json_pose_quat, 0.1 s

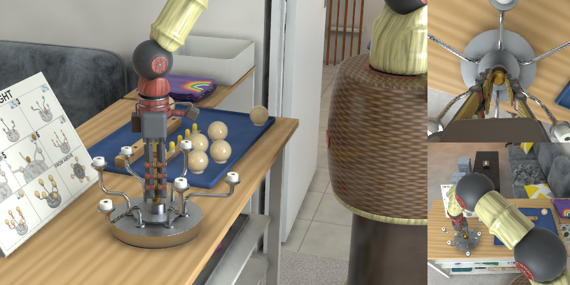R 603 284 959, 0 0 -100, 10 -100 0, 25. Base. Camera 436 1673 1602, 3 -93 -36, -100 -3 0
{"arm": {"position": [0.603, 0.284, 0.959], "rotation": [0.001, 0.999, 0.049, 0.000], "gripper": 0.025}, "base": [0.000, 0.000, 0.000]}

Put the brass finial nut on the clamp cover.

{"arm": {"position": [0.602, 0.284, 0.957], "rotation": [0.001, 0.980, -0.198, 0.000], "gripper": 0.016}}
